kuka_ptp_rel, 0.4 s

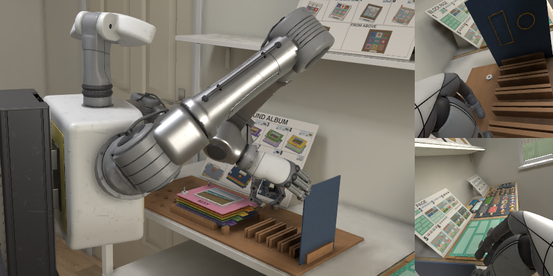R joints 124 31 -112 127 -113 94 30, 536 -85 233, 74 20 -64, 30 -95 4, 13, tips 16 36 134, 25 65 135, 6 65 135, -12 66 131. L joints 57 65 -68 124 55 -51 46, 594 160 82, -6 -7 -100, -81 58 1, 11, tips 17 -31 122, 18 -70 123, 7 -47 80, -11 -43 71. Torso joints 671. Base. Camera -233 -1168 697, 41 87 -26, 91 -42 3

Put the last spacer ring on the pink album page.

R: PTP_REL {A1 -0.10, A2 -0.18, A3 -0.01, A4 -0.02, A5 -0.03, A6 0.08, A7 0.16}
R: GRIP(13.3)
L: PTP_REL {A1 5.53, A2 -13.72, A3 -3.06, A4 -12.71, A5 -3.34, A6 -3.22, A7 1.09}
L: GRIP(10.7)
SET_torso({t1 1.1})
